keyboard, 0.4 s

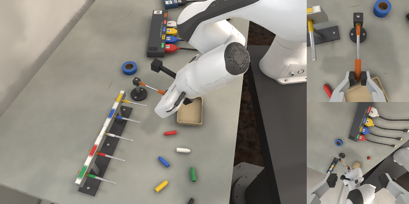R 20 299 747, -4 100 -8, 95 6 30, 80. L 13 571 453, -51 80 31, 51 0 86, 11. Camera 646, -4 80 60, 100 6 0

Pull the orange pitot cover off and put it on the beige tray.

L> d33 f2 s18 e1 l1 x11
